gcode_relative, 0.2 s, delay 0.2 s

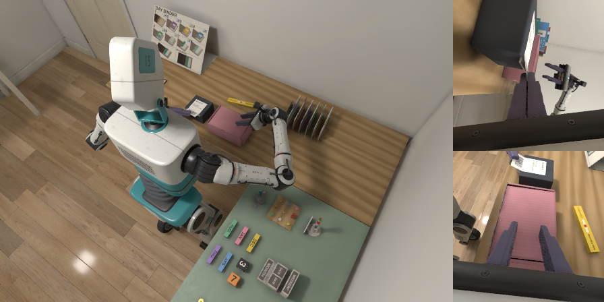R 468 -106 133, -2 76 -65, 100 4 1, 40. L 388 181 87, 45 -88 -15, 33 1 94, 0. Base. Camera -302 -634 1382, 40 33 -86, 56 -83 -6

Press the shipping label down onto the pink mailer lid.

T1 G91 G1 X8.2 Y-3.9 Z-0.4 A0.0 B0.0 C0.0 S4.5
T2 G91 G1 X4.8 Y-2.5 Z26.6 A-0.1 B0.2 C0.0 S0.0
